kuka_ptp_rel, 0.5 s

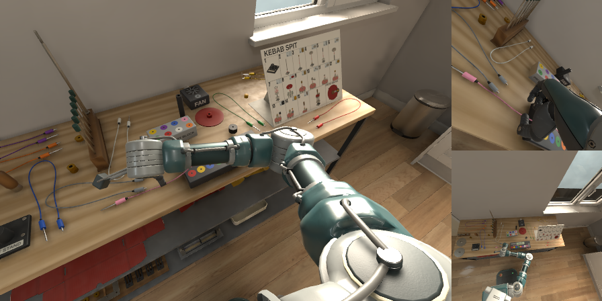R joints 59 33 -72 113 29 -97 70, 522 -51 76, -3 -13 -99, 100 -7 -2, 16, tips 17 26 106, 17 68 108, 7 44 75, -10 40 66, -22 39 60. Torso joints 636. Base. Camera 121 -42 594, 56 -33 -76, -51 -86 0

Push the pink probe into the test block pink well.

PTP_REL {A1 -8.09, A2 -3.50, A3 3.11, A4 -4.35, A5 -1.53, A6 20.25, A7 6.41}
GRIP(16.0)
